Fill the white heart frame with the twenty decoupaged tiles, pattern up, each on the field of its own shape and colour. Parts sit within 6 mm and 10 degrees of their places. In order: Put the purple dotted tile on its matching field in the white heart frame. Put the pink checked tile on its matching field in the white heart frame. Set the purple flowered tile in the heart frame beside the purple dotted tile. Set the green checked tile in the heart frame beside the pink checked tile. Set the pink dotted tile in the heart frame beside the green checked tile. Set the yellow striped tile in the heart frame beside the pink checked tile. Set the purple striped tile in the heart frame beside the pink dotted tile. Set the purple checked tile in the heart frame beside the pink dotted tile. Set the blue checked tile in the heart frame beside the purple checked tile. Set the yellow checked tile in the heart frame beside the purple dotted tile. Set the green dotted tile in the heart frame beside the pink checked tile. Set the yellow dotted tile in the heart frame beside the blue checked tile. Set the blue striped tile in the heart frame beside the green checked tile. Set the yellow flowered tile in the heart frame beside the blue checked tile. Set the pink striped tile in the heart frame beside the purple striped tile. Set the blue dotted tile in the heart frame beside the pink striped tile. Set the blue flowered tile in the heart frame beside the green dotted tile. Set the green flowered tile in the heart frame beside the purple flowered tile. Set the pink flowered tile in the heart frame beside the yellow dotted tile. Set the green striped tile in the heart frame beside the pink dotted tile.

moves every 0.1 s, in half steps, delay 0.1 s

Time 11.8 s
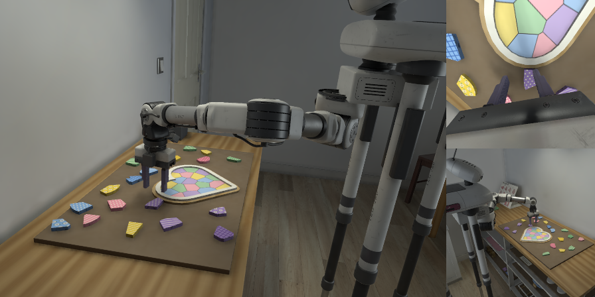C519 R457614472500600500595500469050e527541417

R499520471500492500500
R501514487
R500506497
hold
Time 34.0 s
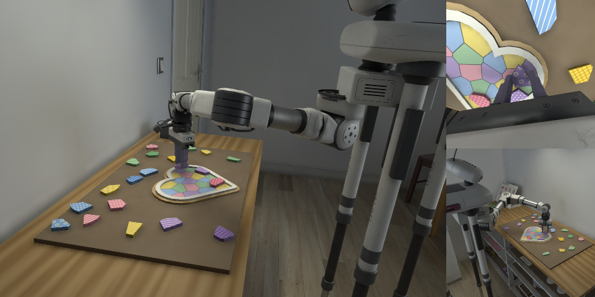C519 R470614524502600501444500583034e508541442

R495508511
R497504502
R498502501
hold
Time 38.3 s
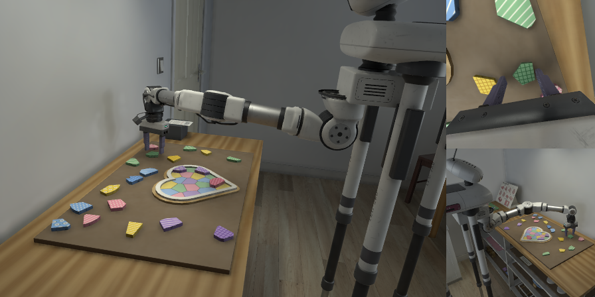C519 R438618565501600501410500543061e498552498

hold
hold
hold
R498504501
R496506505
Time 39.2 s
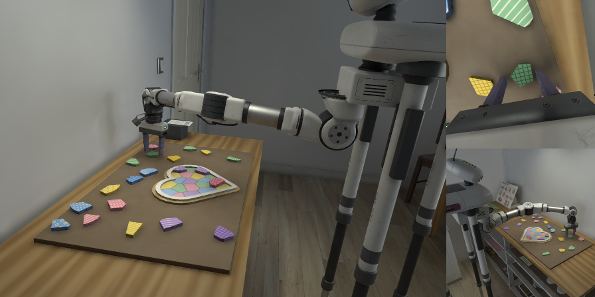C519 R437620566501600501410501543061e499554501

R500508500
R500504500
hold
hold
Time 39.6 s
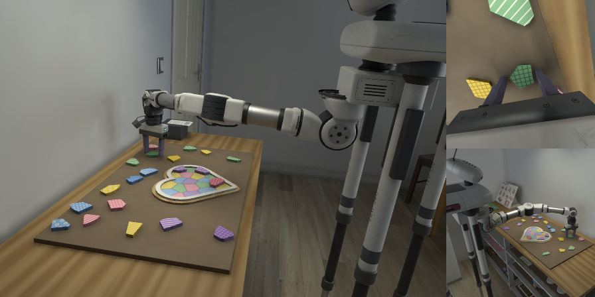C519 R438622566501600501410501543061e499555501

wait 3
R500500500500500500494
hold
hold
R500488500
R500474497500502500500
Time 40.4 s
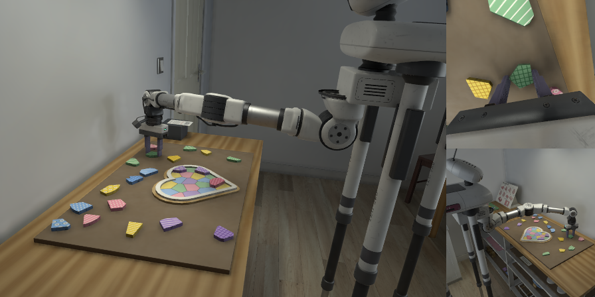C519 R438621566501600501410501543046e499555501

R511462485500508500500
R527460469500518500500
R543466447500530500500
R558476429500540497500
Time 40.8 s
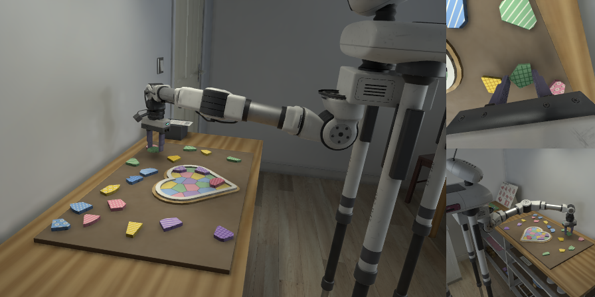C519 R441614562500600501414500551046e498550494

R570484416500548497500
R577492408500552497500
R582498405500554497500
R581500403500556497500
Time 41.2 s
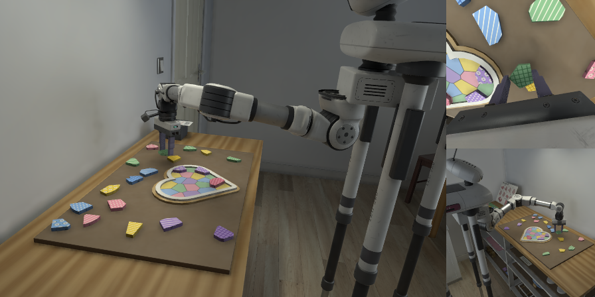C519 R456611544500600501437500578046e499543468

R581500403499556498500e539492383
R581500403499556498500e546498389
R581502403500556497500
R579506404500556497500
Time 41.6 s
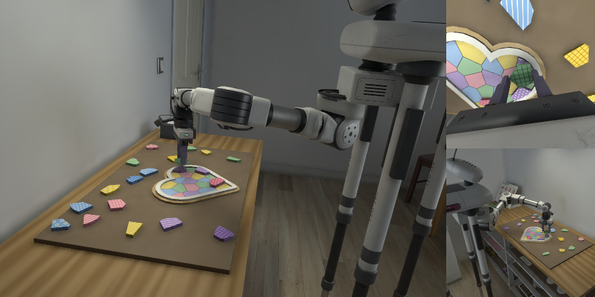C519 R473611523500600501473499596046e507540444

R573510413500550497500
R564516425499544498500
R548518443500534500500
R534516461500524500500
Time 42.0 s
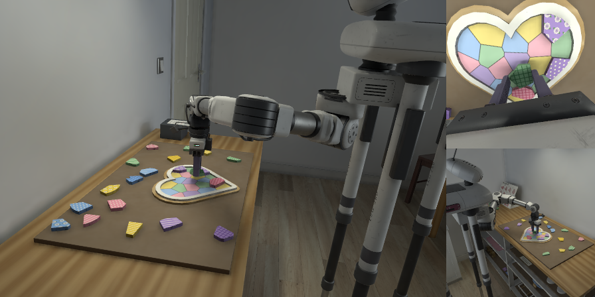C519 R488613506501600501508499600046e520541424

R520512476500514497500
R509510489
R504506495
hold
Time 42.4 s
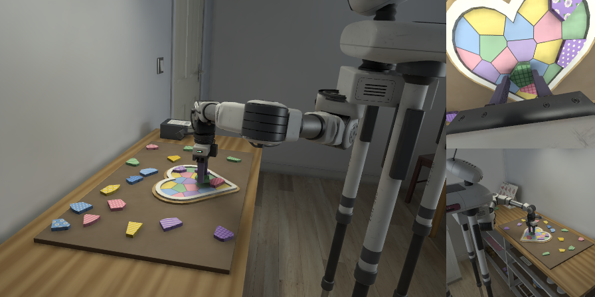C519 R492616501502600501516499599046e525542419

hold
R498500501
hold
hold
hold
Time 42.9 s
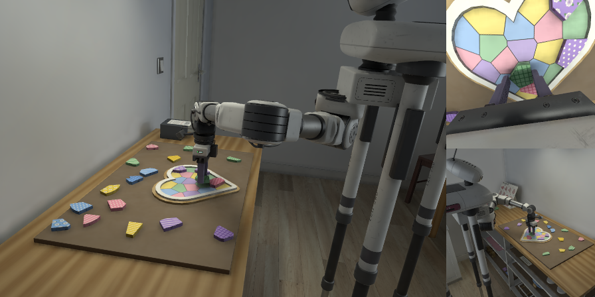C519 R492616501502600501516499599046e525542419

R500500500500500503500
R500502500
R500504500500500503500
R500508500
R500508500
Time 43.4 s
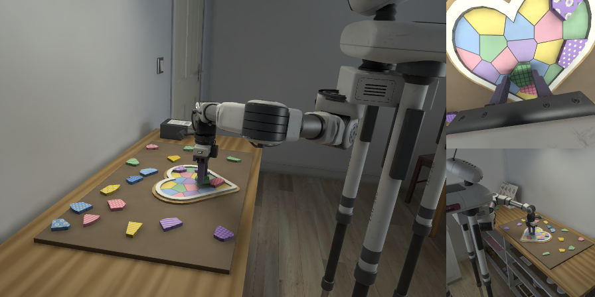C519 R492616501500600501516499599046e525542418

R500508500
R500510500
R503510500
R503508500498500501510
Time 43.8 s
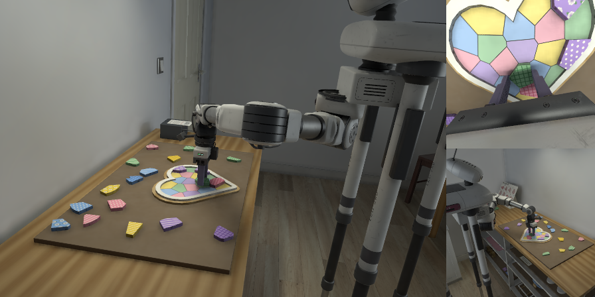C519 R492618501500600501516499599046e525543419

R500504500498500501508
R500502500
hold
hold
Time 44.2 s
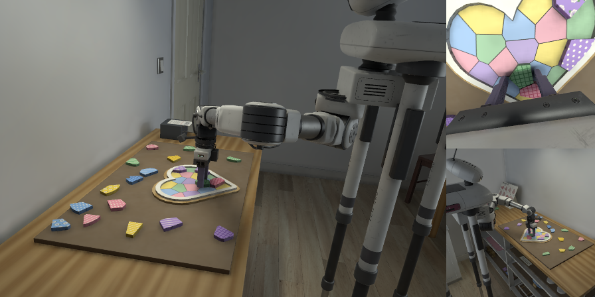C519 R492619501499600500516500599054e524543419

hold
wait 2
R500488500
R497478500502500499510
R485472489502496499500
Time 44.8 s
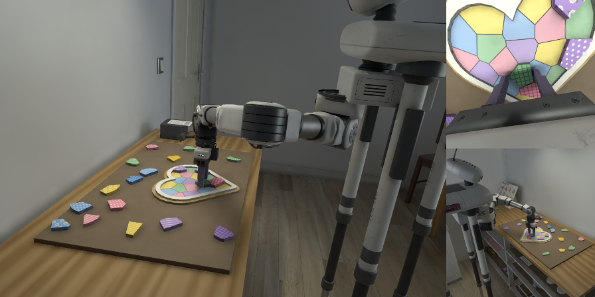C519 R492618501499600500516500599054e524543419

R465470476500492500500
R442474460500486500500
R424482446499482498500
R409490435499478498500
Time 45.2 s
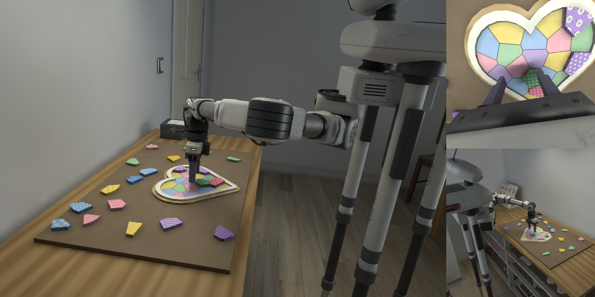C519 R483612495500600501509499600064e526541417

R398494430500476500500
R397498429502476499500
R397502429500476500500
R394506428500474500500
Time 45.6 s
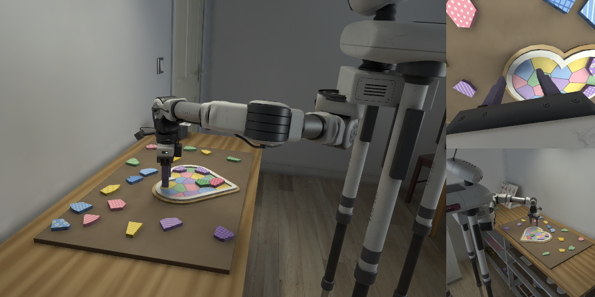C519 R462611481501600502491499600064e526542418

R396508430498474501500
R406516434498478501500
R419522445498482501500
R438528458498486501500
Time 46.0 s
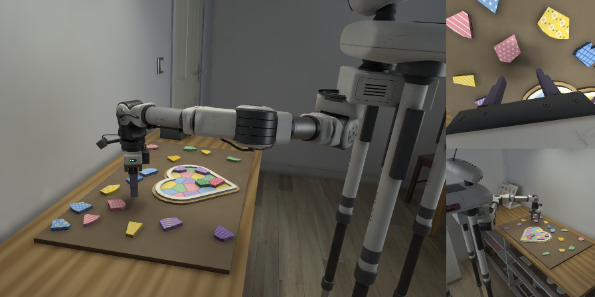C519 R439614465501600502473499596064e518547424

R456528470498490501500
R473522483498494501500
R487514492
R496508498
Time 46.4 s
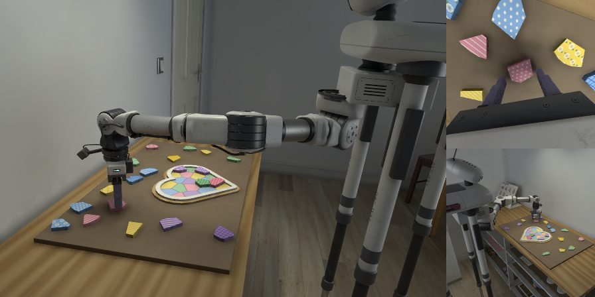C519 R432618461501600501468499595064e515550428

hold
R498502501500498500500
hold
R501500502500500500500
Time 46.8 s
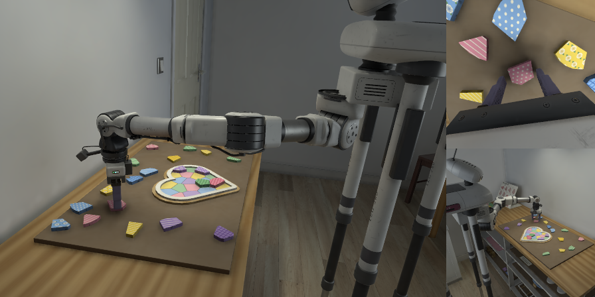C519 R432619461501600501467499594064e515551428

hold
hold
hold
R497500500
R496498501
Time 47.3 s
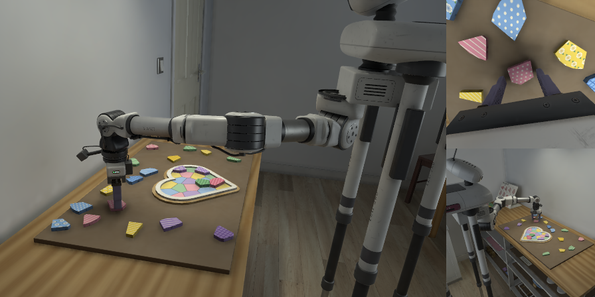C519 R432619461501600501467499595064e515551428

R496502501
R496508501
R498512501
R500512500
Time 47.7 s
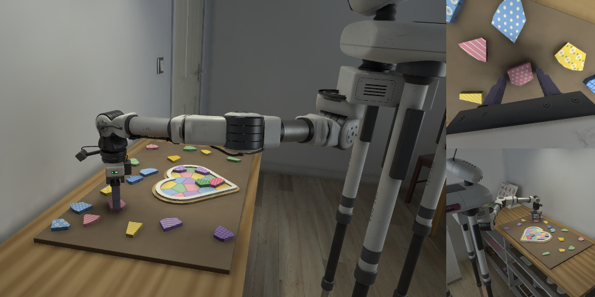C519 R431620461501600501467499595064e514552429

R500508500
hold
hold
R500500500500500500480
hold
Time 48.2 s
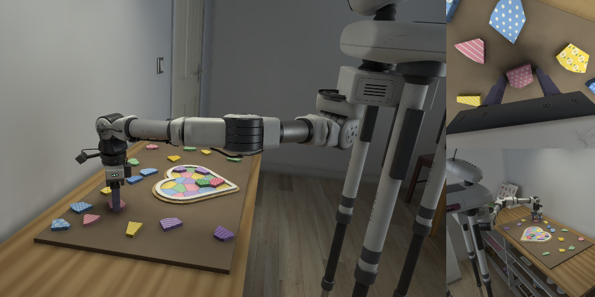C519 R431621461501600501467499595064e514552429

R500502500
hold
hold
hold
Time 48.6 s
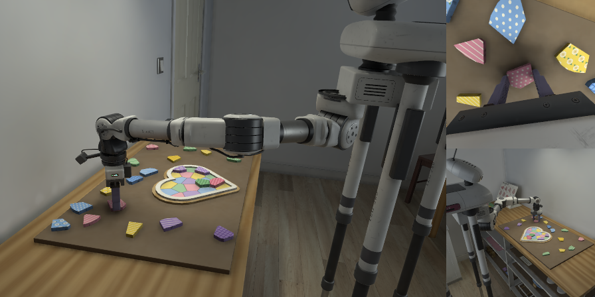C519 R431621461501600501467499595049e514552429

hold
R500500500500500500494
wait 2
R500488500
R503474500
R514462510500502500500
R530460521
R549466534500504500500
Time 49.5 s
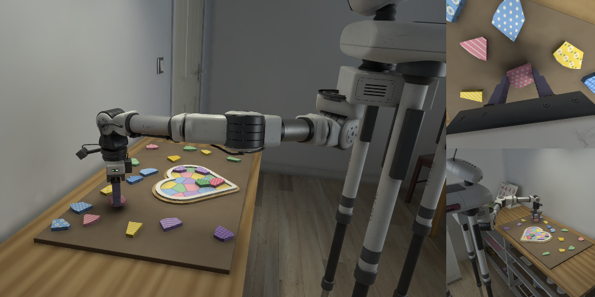C519 R432617462501600501468499595049e515550428

R565474542500506500500e531480468
R577484553502508499500
R586492559502508499500
R590498561500508500500
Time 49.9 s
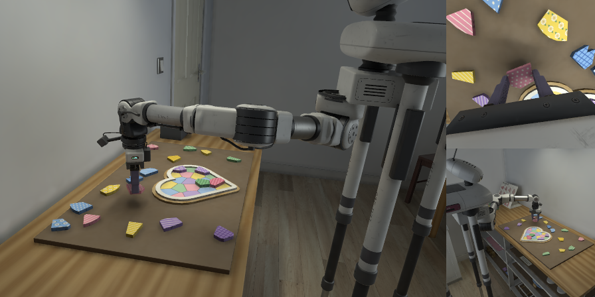C519 R445611470501600501472499596049e521545422

R590502561500508500500
R590504561502508499500
R589506562500508497500
R582510557500508497500
